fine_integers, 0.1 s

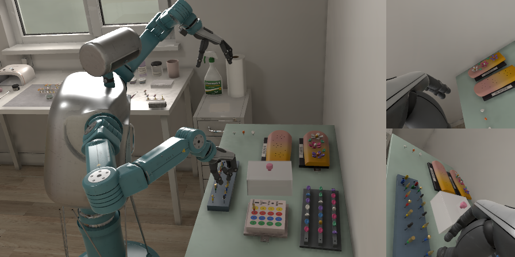R 481 -322 94, 5 3 -100, 89 46 6, 5, tips 15 32 125, 15 61 126, 6 44 74. L 521 84 337, 0 0 -100, -100 0 0, 96, tips 15 12 123, 21 -106 124, 4 -106 125. Base. Camera 340 -1501 879, 4 89 -45, 99 -10 -9
48088,-32235,9381,16146,26589,781,522,1494,3204,12455,1545,6096,12584,646,4356,7414,52145,8441,33677,22213,-22213,0,9600,1521,1198,12310,2116,-10568,12423,409,-10622,12529,0,0,0

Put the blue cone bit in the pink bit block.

48087,-32234,8881,16141,26600,791,537,1495,3214,12455,1540,6182,12593,643,4359,7428,52146,8443,33678,22213,-22212,1,9600,1521,1198,12310,2116,-10568,12423,409,-10622,12529,-3,0,0
